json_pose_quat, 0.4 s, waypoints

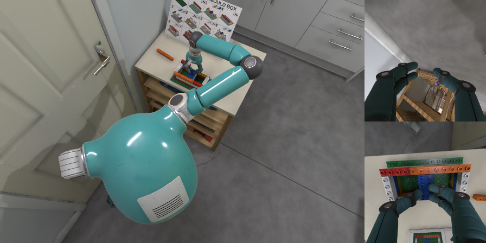R 345 -444 850, 0 1 -100, 86 52 1, 11, tips 0 -14 143, 12 14 145, -12 15 145. L 7 320 234, -68 31 -66, 1 -90 -43, 30, tips 0 24 146, 12 -23 147, -12 -23 147. Base. Camera -267 -17 1828, 35 -21 -91, -48 -88 2
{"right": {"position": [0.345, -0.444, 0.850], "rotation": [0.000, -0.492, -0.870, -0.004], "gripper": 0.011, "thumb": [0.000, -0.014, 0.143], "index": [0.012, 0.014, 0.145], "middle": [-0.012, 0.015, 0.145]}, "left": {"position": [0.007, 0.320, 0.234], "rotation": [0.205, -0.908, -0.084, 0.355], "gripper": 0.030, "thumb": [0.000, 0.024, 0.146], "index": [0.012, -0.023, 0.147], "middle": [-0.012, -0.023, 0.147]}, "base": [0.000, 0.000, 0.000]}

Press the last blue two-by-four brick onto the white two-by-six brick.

{"right": {"gripper": 0.006, "thumb": [0.000, -0.013, 0.146], "index": [0.012, 0.010, 0.147], "middle": [-0.012, 0.011, 0.147]}, "left": {"thumb": [0.000, 0.024, 0.145], "index": [0.012, -0.023, 0.146], "middle": [-0.012, -0.023, 0.146]}}
